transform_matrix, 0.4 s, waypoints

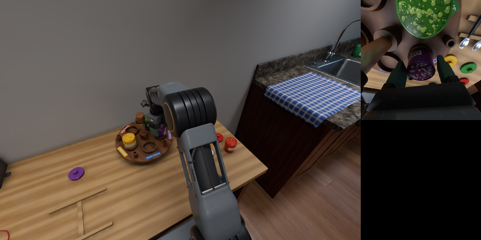R 568 -46 104, 0 0 -100, 51 -86 0, 68. Base. Camera 15 128 660, 67 -34 -66, -46 -89 0
matrix: 0.858 0.514 -0.004 0.568 0.514 -0.858 0.002 -0.046 -0.002 -0.004 -1.000 0.104; gripper: 0.068
base: 0.000 0.000 0.000

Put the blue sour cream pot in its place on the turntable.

matrix: 0.858 0.514 -0.005 0.567 0.514 -0.858 0.004 -0.047 -0.003 -0.006 -1.000 0.121; gripper: 0.069
